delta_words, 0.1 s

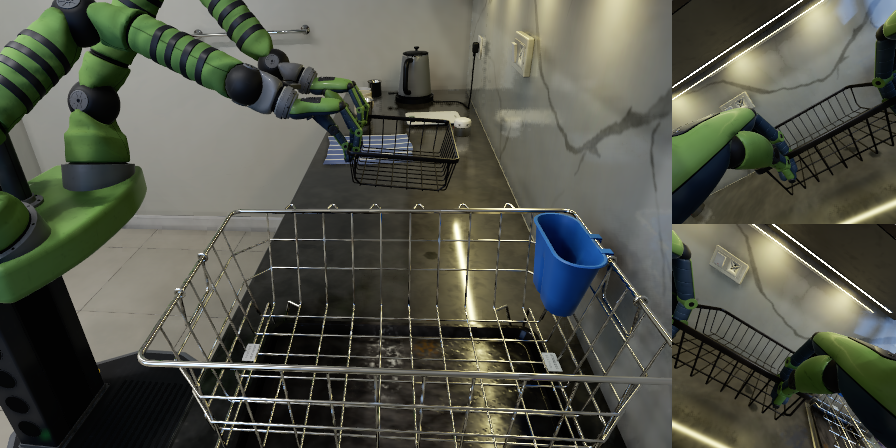R 10 342 948, 46 89 -5, 88 -46 -11, 0, tips 15 34 146, 22 41 144, 6 40 143. L 34 344 1133, 45 88 -12, -88 47 11, 0, tips 16 -36 146, 23 -42 143, 6 -39 143. Camera 574, -2 47 88, 100 5 0

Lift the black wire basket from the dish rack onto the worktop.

R right 1 down 61 away 19 tipaway 0t501518498i497488494m500496498 L right 1 down 62 away 20 tipleft 1t499482498i497509495m500504497
